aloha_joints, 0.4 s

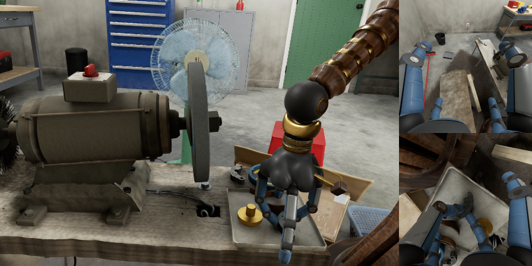R joints -25 -27 15 85 8 -57 45, 262 -282 24, 3 2 -100, 80 -61 1, 10, tips 0 -16 177, 116 0 177, -1 14 176, -115 -1 177. L joints 80 31 -74 134 57 -75 129, 641 195 726, 66 -56 -50, -13 -74 66, 195, tips 0 110 179, 110 0 179, 0 -110 179, -110 0 179. Torso joints 416. Base. Camera 697 120 460, -43 -82 -38, -90 44 6
[1.393, 0.541, -1.293, 2.336, 0.997, -1.312, 2.248, 1.00, 0.000, 0.110, 0.179, 0.110, 0.000, 0.179, 0.000, -0.110, 0.179, -0.110, 0.000, 0.179, -0.438, -0.477, 0.256, 1.476, 0.148, -0.992, 0.782, 0.05, 0.000, -0.016, 0.177, 0.116, 0.000, 0.177, -0.001, 0.014, 0.176, -0.115, -0.001, 0.177, 0.416, 0.000, 0.000, 0.000]

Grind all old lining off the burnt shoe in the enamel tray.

[1.396, 0.539, -1.294, 2.336, 0.999, -1.312, 2.246, 1.00, 0.000, 0.110, 0.179, 0.110, 0.000, 0.179, 0.000, -0.110, 0.179, -0.110, 0.000, 0.179, -0.453, -0.436, 0.294, 1.455, 0.181, -1.097, 0.747, 0.00, 0.000, -0.009, 0.174, 0.116, 0.000, 0.177, 0.000, 0.006, 0.171, -0.117, 0.000, 0.176, 0.416, 0.000, 0.000, 0.000]
